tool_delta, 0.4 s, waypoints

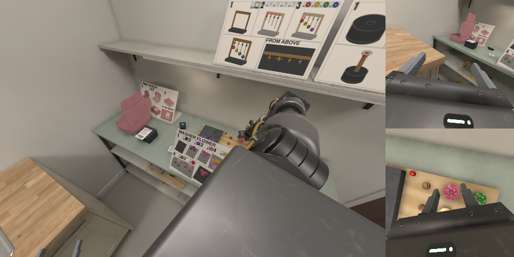R 390 760 664, 2 87 50, 100 0 -4, 51. L -497 661 22, -22 7 97, 97 5 22, 110. Base. Head -48 45. Camera 824, 0 71 71, 100 0 0

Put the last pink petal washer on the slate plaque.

R486499526500500500500 L500500500 B500500500
